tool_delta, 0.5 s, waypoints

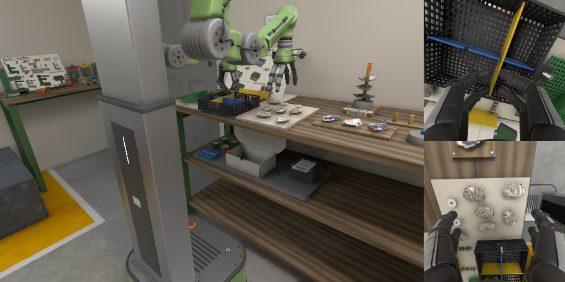R 285 230 1078, 0 100 0, -69 0 -72, 126, tips 18 -74 147, 18 74 147, -18 74 147, -18 -74 147. L 67 282 1305, 0 100 0, -89 0 45, 15, tips 18 15 146, 18 -15 146, -18 -15 147, -18 15 146. Base. Camera 1180, -2 40 92, 100 6 0

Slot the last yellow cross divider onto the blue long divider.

R500499501 L400451500500500409501t500500500i500500500m500500500r500500500 B500500500
